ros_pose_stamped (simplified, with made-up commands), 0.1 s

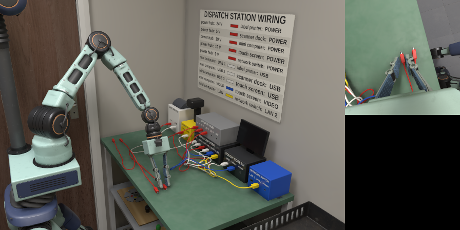R 420 -129 24, 0 -42 -91, -100 -1 0, 21. Base. Camera -78 -1112 730, 45 82 -35, 88 -48 1
pose: {position: {x: 0.4197, y: -0.1289, z: 0.0240}, orientation: {x: 0.695, y: -0.686, z: 0.153, w: 0.153}}
gripper: {position: 0.0207}
base: {forward: 0.0000, left: 0.0000, turn_left: 0.000}

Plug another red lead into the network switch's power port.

pose: {position: {x: 0.4188, y: -0.1284, z: 0.0220}, orientation: {x: 0.695, y: -0.686, z: 0.153, w: 0.153}}
gripper: {position: 0.0107}
base: {forward: 0.0001, left: 0.0000, turn_left: 0.000}
